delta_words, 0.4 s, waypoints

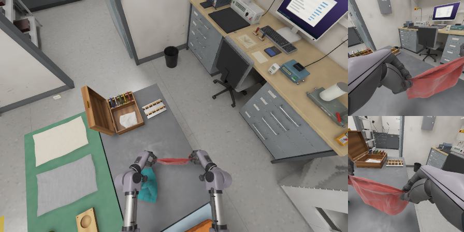R 102 838 103, -52 85 5, -7 -10 99, 0, tips 14 39 126, 21 51 126, 5 50 125, -12 43 56, -28 40 51. L -114 840 102, 51 86 8, -1 10 -99, 0, tips 16 -31 124, 20 -46 124, 5 -44 123, -12 -43 56, -28 -40 51. Base. Camera 1798, 0 91 41, 100 0 0

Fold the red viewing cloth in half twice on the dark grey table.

R left 1 down 1 away 3 tipaway 0t502516495i499490497m500495498r500500500l500500500 L down 1 away 2 tipaway 0t500491498i499506497m500503498r500501501l500500500 B500500500
